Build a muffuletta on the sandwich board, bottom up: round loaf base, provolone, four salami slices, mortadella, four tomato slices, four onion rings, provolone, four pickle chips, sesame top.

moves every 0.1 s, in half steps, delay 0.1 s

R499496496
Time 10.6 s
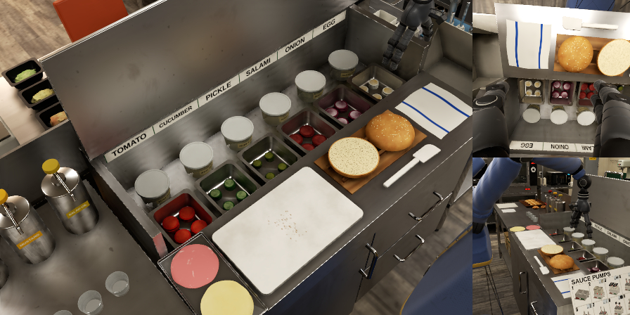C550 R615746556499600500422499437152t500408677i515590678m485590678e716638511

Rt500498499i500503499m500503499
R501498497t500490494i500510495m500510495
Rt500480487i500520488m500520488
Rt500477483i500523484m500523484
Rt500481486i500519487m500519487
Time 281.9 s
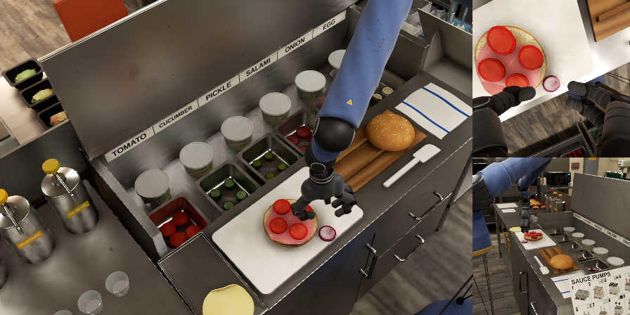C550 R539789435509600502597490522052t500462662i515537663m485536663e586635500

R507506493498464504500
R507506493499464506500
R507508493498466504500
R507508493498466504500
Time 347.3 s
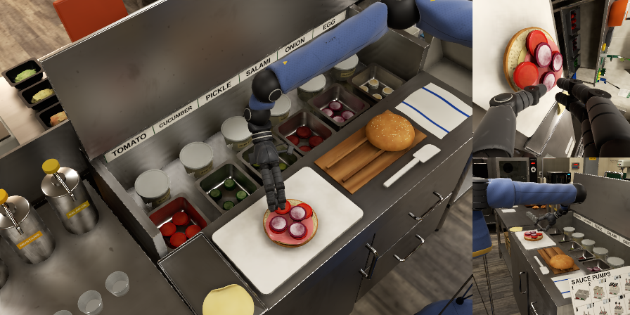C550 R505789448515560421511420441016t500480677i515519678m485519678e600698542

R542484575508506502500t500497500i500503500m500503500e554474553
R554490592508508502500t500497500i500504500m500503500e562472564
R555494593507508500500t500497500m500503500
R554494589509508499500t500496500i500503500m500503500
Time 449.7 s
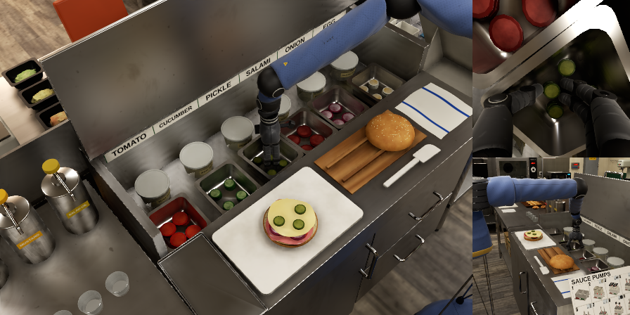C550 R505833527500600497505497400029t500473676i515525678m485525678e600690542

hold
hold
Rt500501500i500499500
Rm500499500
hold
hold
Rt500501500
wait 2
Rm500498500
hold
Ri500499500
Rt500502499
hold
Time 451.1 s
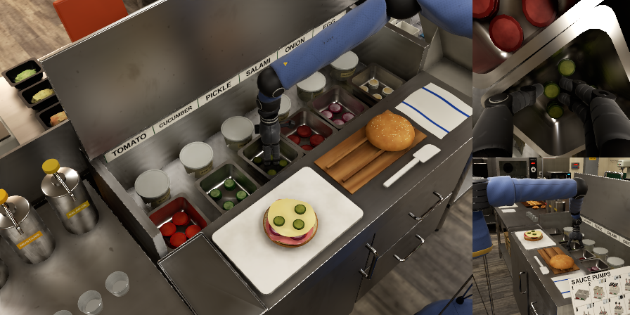C550 R505833527500600497505497400027t500474676i515524677m485524678e600690542

hold
R501496497t500501500
R501492497
R501486497
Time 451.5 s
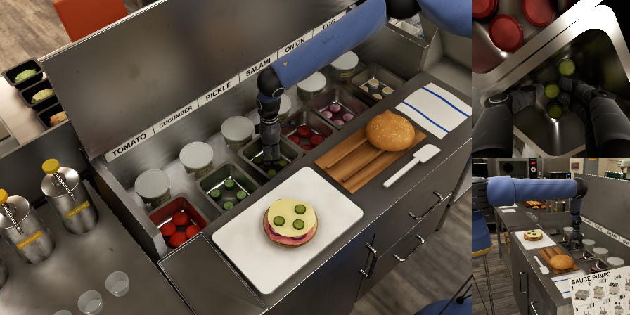C550 R505833527500600497505497400027t500475676i515523677m485524678e600690542

R502482499
R501476497
R502472496
R502480496
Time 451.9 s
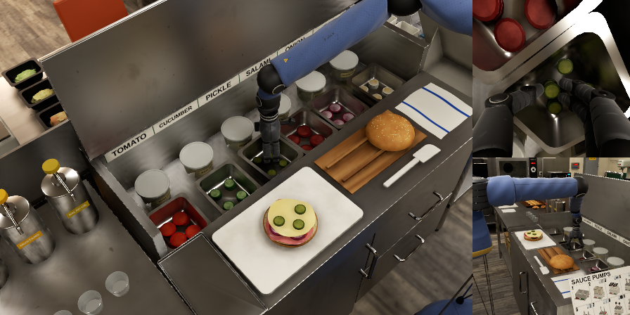C550 R505829527500600497505497400027t500475676i515523677m485524678e600688543

hold
R501498497
hold
R501490497
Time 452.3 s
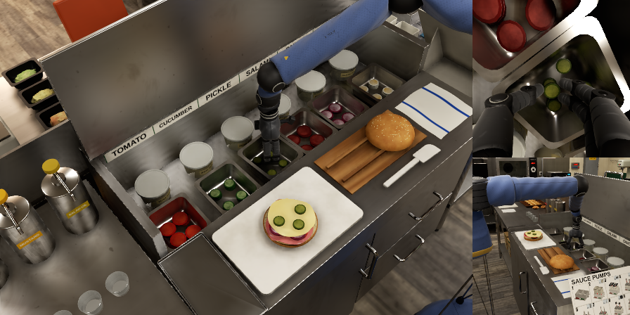C550 R505828527500600497505497400027t500475676i515523677m485524678e601687543

R503456493502498499500m500498499
R503418491
R502398492500496500500e508434504
R502400489500496500500
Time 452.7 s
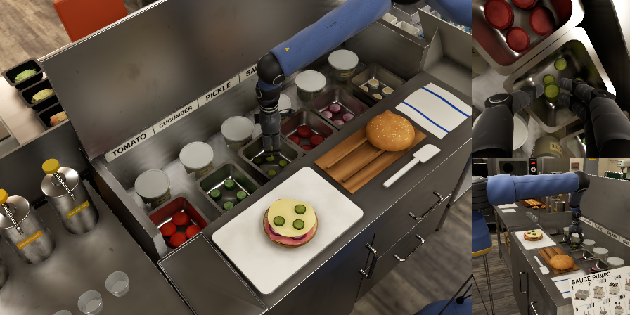C550 R505816526500600497506497400026t500475676i515523677m485524678e602681544

R501402487502496499500
R501402484502496499500
R501406470502492499500
R502418450502488499500
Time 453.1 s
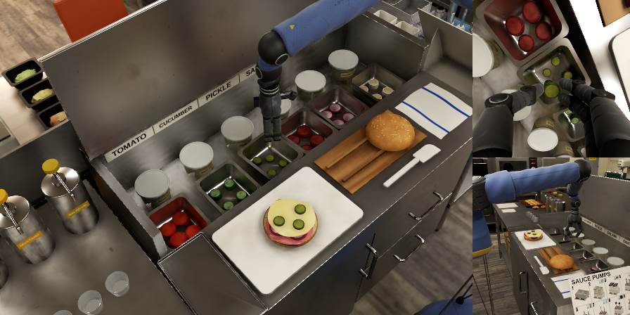C550 R506795523499600498510498401026t500475676i515523677m485524678e605666545

R504440424501484497500e486460473
R504464405499482498500e477472467
R505484395500480500500
R504494393500478500500
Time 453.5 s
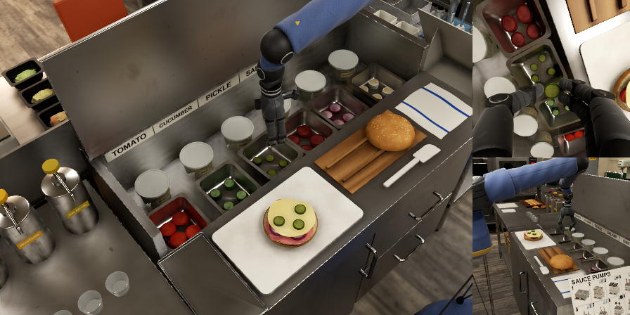C550 R507784506500600499522499403026t500475676i515523677m485524678e604656541

R505496392500476500500
R505496392499478498500
R506496393499478498500e465494453
R505496392500478500500
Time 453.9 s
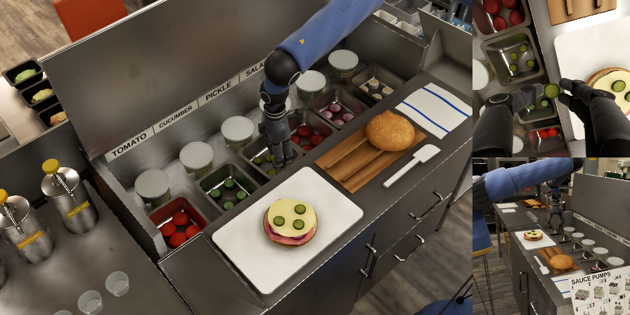C550 R508784483501600499538499408026t500475676i515523677m485524678e598654533

R504494390500478500500
R506496393500478500500
R505500399500478500500
R506508406500480500500e468506450
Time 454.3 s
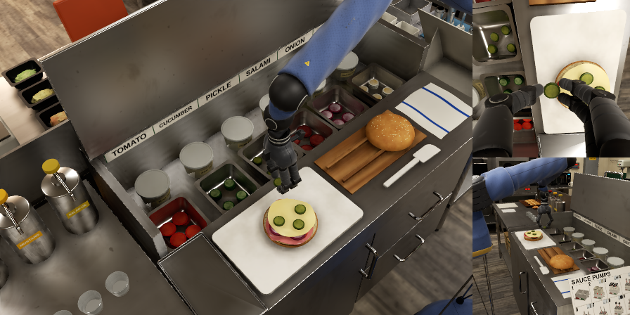C550 R510784460500600500554499416026t500475676i515523677m485524678e591652522

R504526436498488501500e473516461
R503542469e482528481
R502540492497498499500e489538498
R499528498500498500500
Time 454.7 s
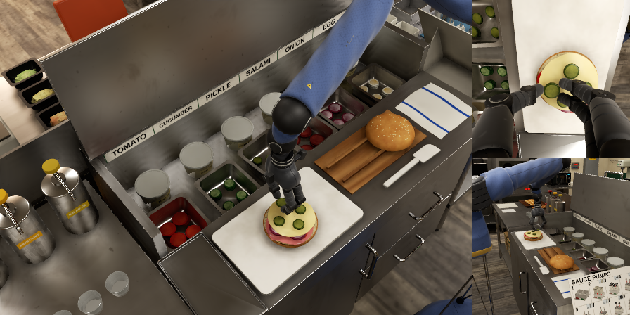C550 R511791449500600499560499420026t500475676i515523677m485524678e585655514

R502514499
hold
hold
hold
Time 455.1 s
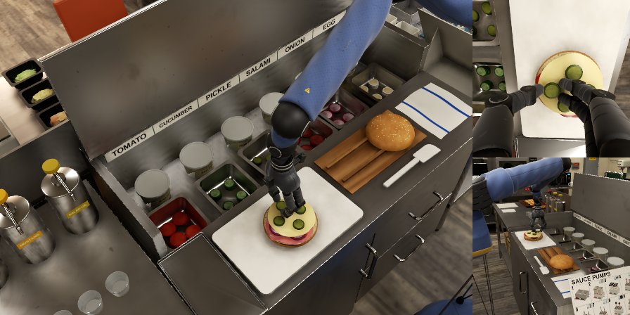C550 R511793449500600499561499420026t500475676i515523677m485524678e584658514

R499498498m500499500
Rt500501500
R500498500t500499500i500501500m500501500
R500496500t500497500i500503500m500502500
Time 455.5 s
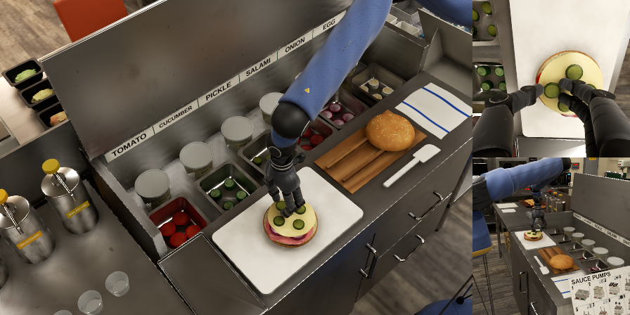C550 R511793449500600499561499420027t500475676i515523677m485524678e584658514

Rm500503500
R501494497t500498500
R501488497i500502500
R501480497t500496500i500505500m500504500
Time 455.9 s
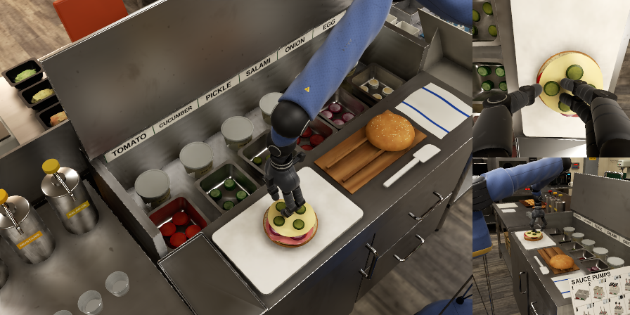C550 R511793449500600499561499420032t500472676i515526677m485527678e585658514

R501468497t500493500i500508500m500507500
R507460503t500496500i500504500m500504500
R537470525t500490500i500510500m500510500
R570484551t500496500i500504500m500504500e546480566
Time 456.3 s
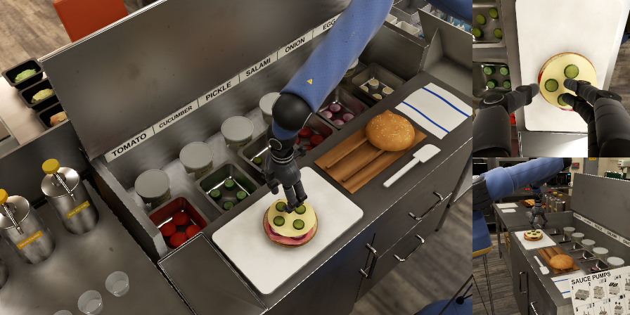C550 R512786450500600500561500420044t500466676i515532678m485533678e586654515

R586492565t500489500i500511500m500511500e556482578
R590492567499498498500t500496500i500504500m500504500e562486579
R589496565t500489500i500511500m500511500e562492576
R585496563t500496500i500504500m500504500e564490572
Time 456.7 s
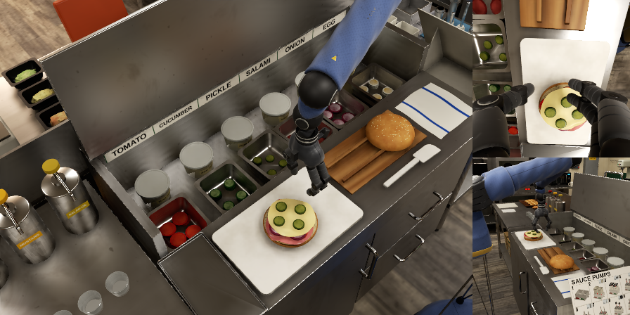C550 R530785465500600499561500421062t500457676i515541678m485542678e598649531

R585496563502498499500t500490500i500511500m500511500e568490570
R587498562t500484500i500516500m500516500e569496569
R588498563t500477500i500523500m500523500e573496566
R586498565499498498500t500474500i500523500m500524500e578494563
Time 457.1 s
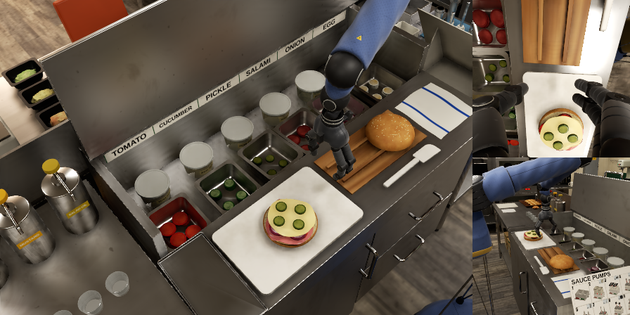C550 R548785480499600500562500422093t500441677i515557678m485557679e613647547

R586498565t500473500i500521501m500524500e580496559
R587498562502498499500t500476498i500522499m500526497e581500558
R587498562t500478493i500524494m500524493e584502554
R585498563t500489495i500519493e591500554
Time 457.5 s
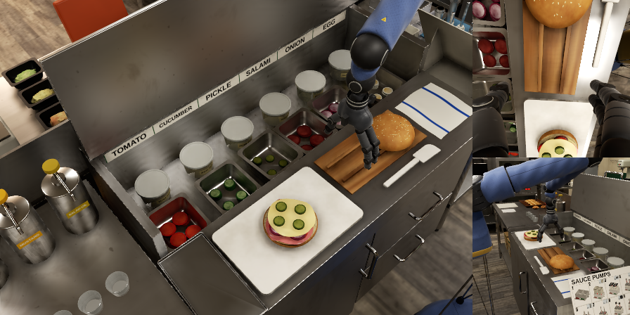C550 R567785495499600500563500422152t500408676i515587678m485590677e631645562

R586498565501498497500t500493496e597500552
R585498563t500496498m500503498e600502550
R588500563t500497498e601506544
R585500563500498500500t500499499e610508543
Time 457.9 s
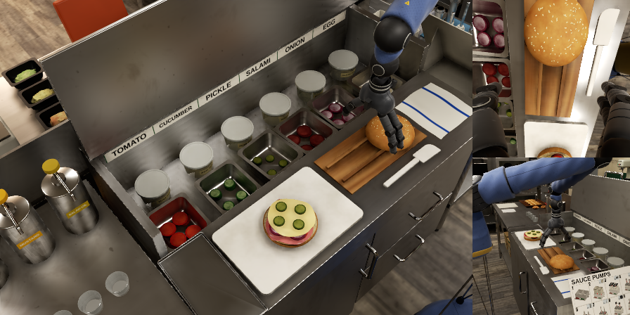C550 R585785510500600500564500423152t500397670i515601672m485601672e651645573

R583500560e608514537
R574498554
R556498539e580526525
R538500527e561538521
